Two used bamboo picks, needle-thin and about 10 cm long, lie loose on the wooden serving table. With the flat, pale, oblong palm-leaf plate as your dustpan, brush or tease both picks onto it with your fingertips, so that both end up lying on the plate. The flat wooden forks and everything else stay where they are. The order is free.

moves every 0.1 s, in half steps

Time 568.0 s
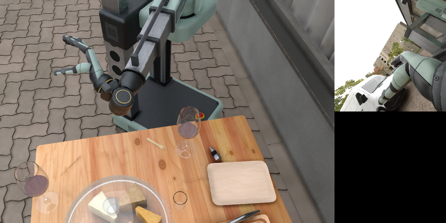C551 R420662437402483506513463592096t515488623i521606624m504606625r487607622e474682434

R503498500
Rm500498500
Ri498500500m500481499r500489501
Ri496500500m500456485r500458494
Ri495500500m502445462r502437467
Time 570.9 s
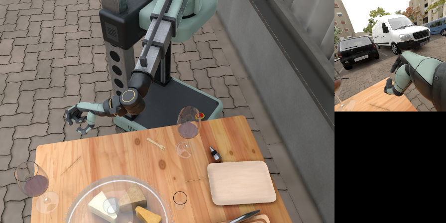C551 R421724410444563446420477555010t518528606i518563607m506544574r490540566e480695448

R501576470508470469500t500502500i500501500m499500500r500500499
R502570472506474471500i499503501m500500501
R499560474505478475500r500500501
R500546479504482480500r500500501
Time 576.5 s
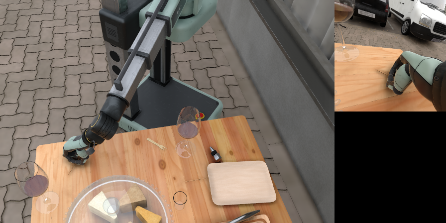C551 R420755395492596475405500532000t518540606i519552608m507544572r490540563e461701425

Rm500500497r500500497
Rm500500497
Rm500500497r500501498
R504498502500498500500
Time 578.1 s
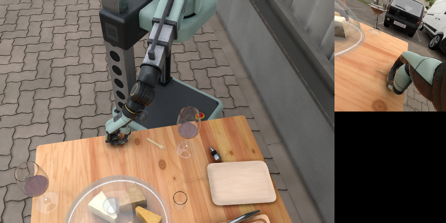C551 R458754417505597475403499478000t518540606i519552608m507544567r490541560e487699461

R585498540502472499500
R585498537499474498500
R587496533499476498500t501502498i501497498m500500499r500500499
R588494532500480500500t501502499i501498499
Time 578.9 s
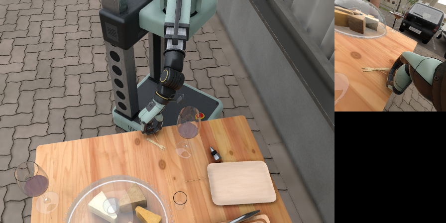C551 R491753429511597477411500455000t518540606i519552608m507544566r490541559e509697479

R594490517
R595492515t501504498i501496498m500501498r500501498
R597494514500502497500
R597498511500506497500m500500498
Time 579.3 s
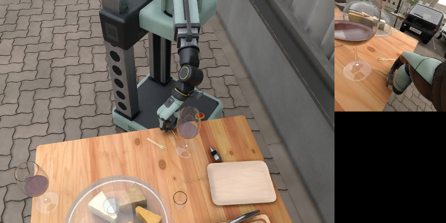C551 R508751432511597477411499455000t518540606i520552608m507545564r490543557e522695483

R597500508500508497500i501495497r500501499
R597504508500510500500t501505497
R596506504500512500500
R596510501502516499500t500506497i500494497r500500499
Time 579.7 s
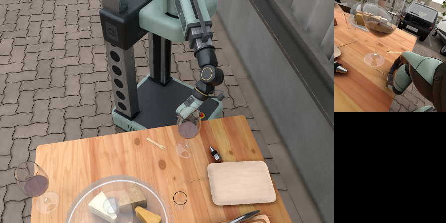C551 R526752434509596475408499462000t518540606i520552608m507545563r490543556e537696483

R595510494502518499500
R595508487502520499500
R592506478502522499500
R590504470502524499500
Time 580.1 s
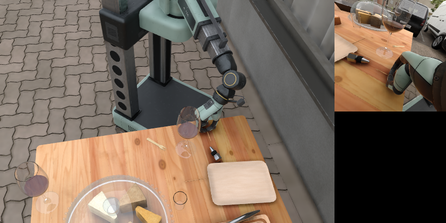C551 R543754431506597475403500475000t518539606i519551608m507545563r490543556e554698477

R585502458502526499500
R580498449500526500500
R571494439500528500500
R565490431500528500500
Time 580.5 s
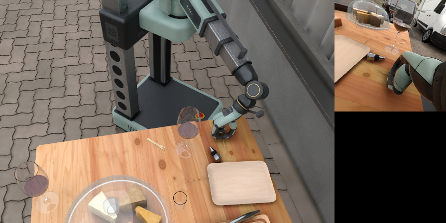C551 R557753422502596474400499492000t518539606i519551608m507545563r490543556e570699464

R558488423502528499500
R551488419502528499500
R543490412500528500500
R538490409500528500500
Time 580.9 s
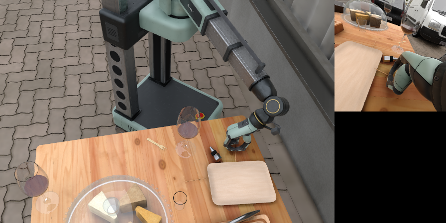C551 R566751407497597474401500510000t518539606i519551608m507545563r490543556e583698444

R534494407500528500500
R530496406500528500500
R527498406500528500500
R522498409500526500500
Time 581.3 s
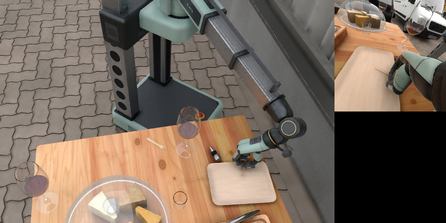C551 R572751389493597475404500528000t518539606i519551608m507545563r490543556e591698422

R518504423500522500500
R514510443500516500500
R508516467
R504520486t501504498i501497498
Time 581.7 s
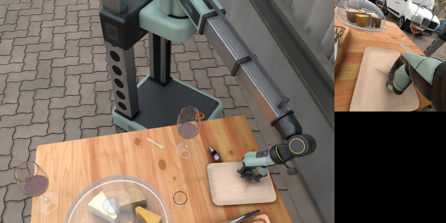C551 R574753380490597476407500537000t518539606i519551608m507545563r490543556e595700407

R500516497t500501499i500499499
Rt500499500i500501500
hold
Rt500499500i500501500
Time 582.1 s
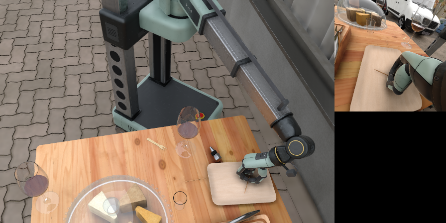C551 R574754379490597476407500537000t518539606i519552608m507545563r490543556e595702407

R501500502t500497500i499505500m500500502r500499503
Rt500493500i499508500m500497504r500497506
Rt500492501i499509500m500499507r500497507
Rt499495500m500500506r500498506
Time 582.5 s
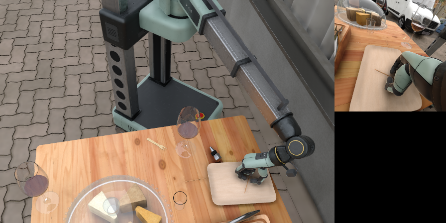C551 R574755380490597476407500537005t518532607i518561608m507543569r490540562e595702407

R500496500500502500500t500499500i500502500m499501506r500500504
R497480500t500498500i500503500r500500503
R487468500497504500500
R456470504496514498500m500500501
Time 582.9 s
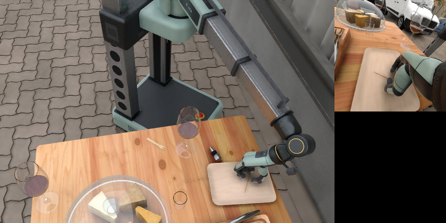C551 R573751380490596475408500539009t518530607i518564608m506543573r490540566e594699407

R421480507494526500500
R394486509493536498500m500500501
R384488510492538499500
R382490510490540498500
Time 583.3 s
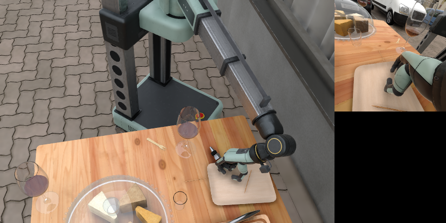C551 R553749381486595473418504558010t518529607i518565608m506543574r490540566e579696405

R384492510492538499500
R397492510492534499500
R414494508494528500500
R436494505496522501500
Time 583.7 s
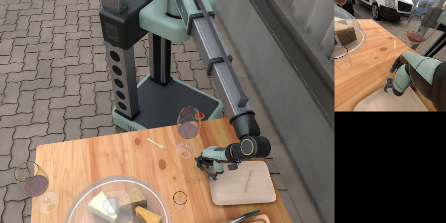C551 R535747383481594472432508573010t518529607i518565608m506543574r490540566e561695403

R456496504497516500500
R477498501
hold
hold
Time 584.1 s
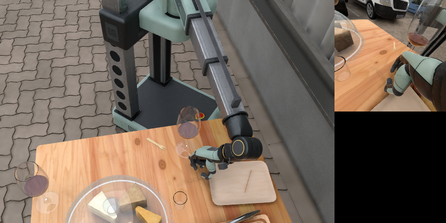C551 R530747383480594472436509576010t518529607i518565608m506543574r490540566e555694402

hold
R499512493508502501500
R500524487516502500500
R500534482518502500500
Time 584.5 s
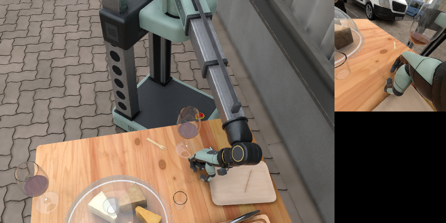C551 R530750382480595478437504577010t518529607i518565608m506543574r490540566e555697399

R501532486514500498500t500502500i500498500
R501528492510500499500t500505500i500495500
R500522497i500495500
Ri501495500
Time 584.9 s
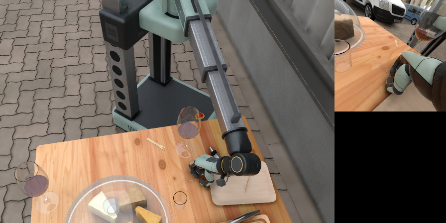C551 R530755380480597484437500578003t518534606i518560608m506543574r490540566e555702393

R502504499t500502500i501495500
Ri501495500
Rt499502500i500495500
Rt500503500i500495500
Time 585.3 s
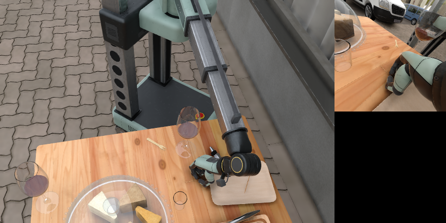C551 R530755380480597484437500578000t518536606i519555608m506543574r490540566e555702393

Ri500496500
Rt500503500
Rt500503500
Rt499503500
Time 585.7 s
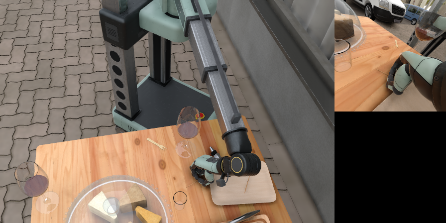C551 R530755380480597484437500578000t518539606i519552608m506543574r490540566e555703393

R500502500t500501500
R497498500t500501499i500497499m500500499
R494496500t500503498i501495497m500500497r500501498
R487494498t500505497i501494496m500500497r500500497
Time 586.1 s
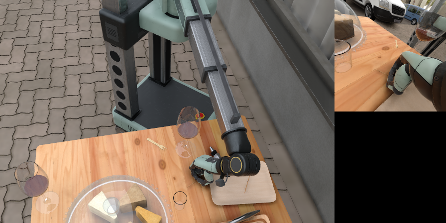C551 R529755380480597484437500578000t518539606i519551608m506543572r490541565e555702393

R483492499t501504498i501496498m500500497r500500497
R485486497500496500500t500502499i500498499m500500497r500500497
R490484495500494500500m500500497r500500497
R496486495m500500497r500501497
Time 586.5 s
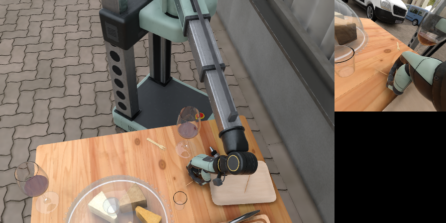C551 R527753379481597483435500576000t518539606i519551608m506543569r490540561e552701393

Rm500501498
hold
hold
R517490496498494501500
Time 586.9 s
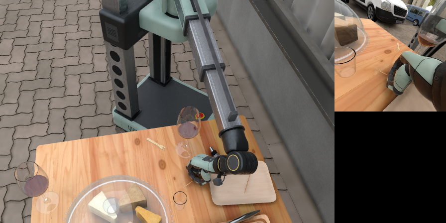C551 R527752379480597483435500576000t518539606i519551608m506544567r490541559e552700393

R537484491500490500500
R563484490500488500500
R579492490500490500500
R588496492500490500500
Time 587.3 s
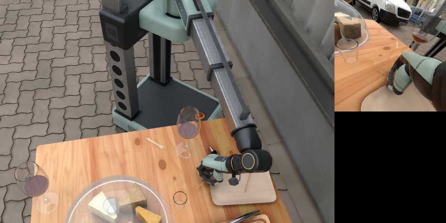C551 R538750377482597482430500571000t518539606i519551608m506544567r490541559e561698393

R590498494500490500500
R585498495500490500500
R579500493500492500500
R564506495500494500500
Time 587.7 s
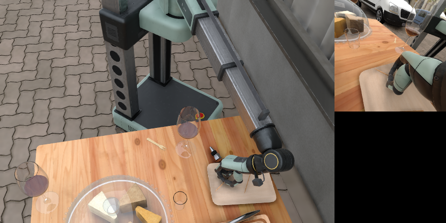C551 R554750376482597481426500567000t518539606i519551608m506544567r490541559e576698393

R544514496500496500500
R526518499
R510518499t500501499
R503514500i500499500
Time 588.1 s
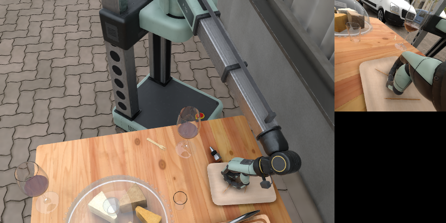C551 R558754376482597481425499566000t518539606i519551608m506544567r490541559e581701393

R500508500t500499500i500501500
hold
Rt500499500i500502500
Rt500496500i499506500m500500502r500499502
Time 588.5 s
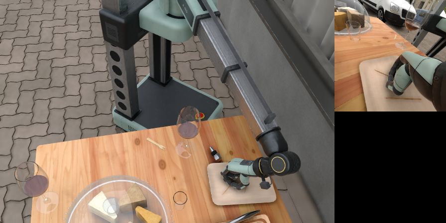C551 R558755376483597481425500566000t518538606i519553608m506544567r490541559e581702393

Rt500492502i499509500m500499504r500499504
Rt500493500i499508500m500499505r500499505
Rt500497500r500500504
Rm500500502
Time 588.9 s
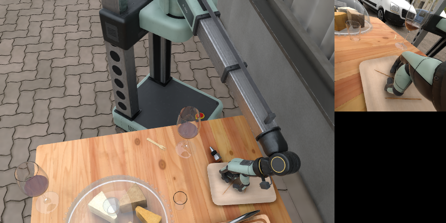C551 R558755376483597481425500566006t518531606i518561608m506543572r490540565e581702393

R500490500t500498500i499503500m500500502
R501476502t500498500r500500501
R501462510493500498500t500497500i500503500
R504452526483502496500t499495501i499506500
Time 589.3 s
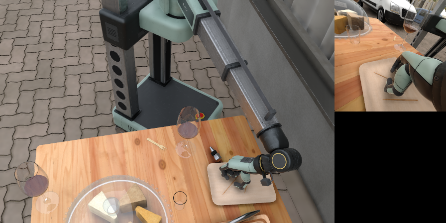C551 R558750377483596478425502566010t518529606i518565608m506543574r490540566e581699394

R506446540474504494500t499492501i499508500
R508444552465504493500t499491501i499510499
R509442556461504491500t499492501i499507500
R508440559460506490500t499495499
